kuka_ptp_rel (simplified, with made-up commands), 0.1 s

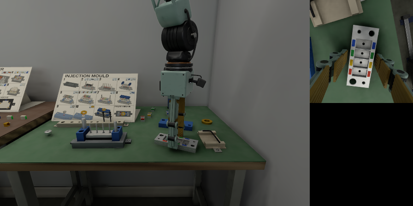R joints 45 53 98 0 28 70, 598 -577 814, 0 0 -100, -91 42 0, 70. Torso joints 166. Base. Camera 97 -494 1089, 96 -1 -28, -1 -100 -1

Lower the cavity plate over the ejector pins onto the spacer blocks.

PTP_REL {A1 0.02, A2 0.05, A3 0.03, A4 0.00, A5 -0.08, A6 -0.03}
GRIP(70.3)
